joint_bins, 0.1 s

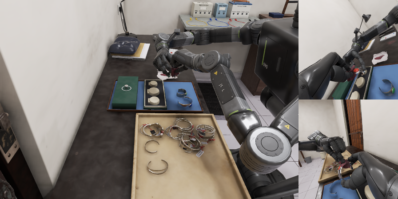R joints 73 48 -65 89 142 -57 -25, 485 -81 141, -47 67 -58, 60 72 35, 56, tips 13 12 125, 24 83 125, 5 84 126, -10 43 56, -22 41 51. L joints 72 35 -61 124 42 -47 34, 474 -50 171, 33 -47 -82, -47 67 -57, 0, tips 15 -38 125, 16 -54 126, 6 -45 63, -10 -43 56, -22 -42 51. Torso joints 184. Base. Camera 601 750 543, -2 -83 -55, -100 0 2

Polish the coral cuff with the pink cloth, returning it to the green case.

145 132 111 137 109 136 178 110 128 128 128 128 128 128 128 128 128 128 128 128 128 128 128 128 127 128 129 126 126 130 0 128 128 128 128 128 128 128 128 128 128 128 128 128 128 128 128 128 128 128
